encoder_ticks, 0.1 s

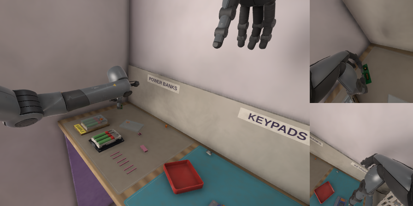R joints 105 40 -61 71 -107 91 -128, 606 34 441, 0 0 -100, 100 0 0, 96, tips 17 -13 122, 29 106 124, 6 107 125, -18 107 121. L joints 26 42 -8 68 8 -83 74, 602 579 61, 0 0 -100, -27 -96 0, 15, tips 17 -24 108, 26 -67 109, 6 -44 64, -14 -42 57. Torso joints 705. Camera 246 -155 457, 58 70 -42, 79 -61 7
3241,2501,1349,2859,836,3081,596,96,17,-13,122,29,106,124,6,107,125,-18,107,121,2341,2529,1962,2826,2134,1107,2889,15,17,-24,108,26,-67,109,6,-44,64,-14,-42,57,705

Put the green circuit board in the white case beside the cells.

3240,2501,1349,2859,835,3081,596,96,17,-13,122,29,106,124,6,107,125,-18,107,121,2244,2561,1989,2967,2206,1168,2741,0,17,-30,106,25,-59,106,6,-44,64,-13,-43,56,705
